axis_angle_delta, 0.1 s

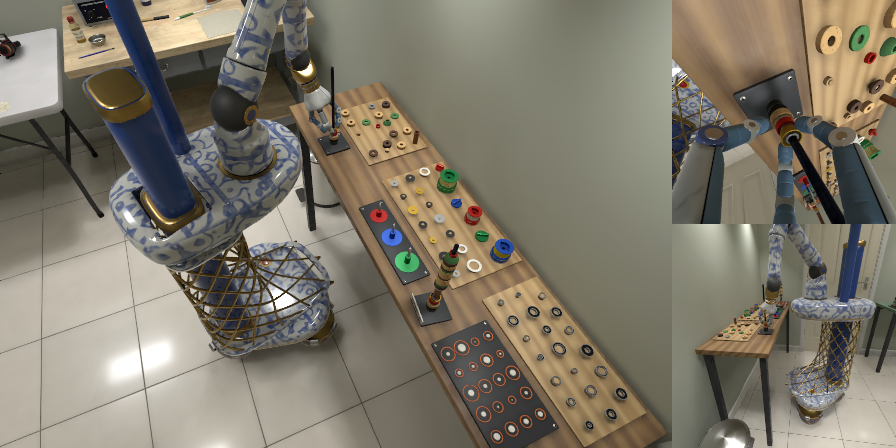R 400 68 854, 17 -38 -91, 39 -82 42, 30, tips 0 -28 146, 21 11 149, -14 10 146. Base. Camera -251 -774 1760, 37 46 -81, 77 -63 -1

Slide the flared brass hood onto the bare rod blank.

position: -0.1 0.0 -0.4; gripper: 1.6; thumb: 0.0 0.0 0.0; index: -0.8 -0.2 -0.2; middle: 0.6 -0.1 -0.2
